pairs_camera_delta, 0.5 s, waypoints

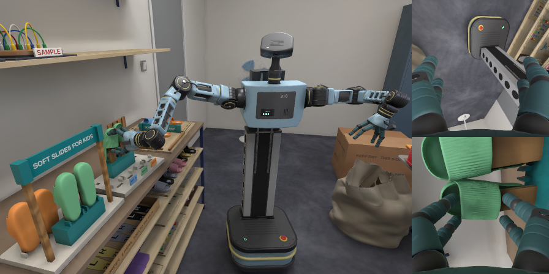R -407 19 1084, -90 5 44, 14 97 18, 58, tips 19 -37 131, 19 38 131, -19 37 131, -19 -38 131. L 775 10 1185, -35 81 46, -94 -29 -20, 112, tips 19 66 131, 19 -66 131, -19 -66 131, -19 66 131. Base. Camera 594, -2 -93 -37

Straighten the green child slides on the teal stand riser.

R: position x=+0 y=+0 z=+0 grip=-22 thumb thumb_x=+0 thumb_y=+6 thumb_z=-1 index index_x=+0 index_y=-7 index_z=-1 middle middle_x=+0 middle_y=-7 middle_z=-1 ring ring_x=+0 ring_y=+7 ring_z=-1 | L: position x=+0 y=+0 z=+0 rotation rx=-0.1 ry=+0.0 rz=+0.0 | base forward=+0 left=+0 turn_left=+0.0
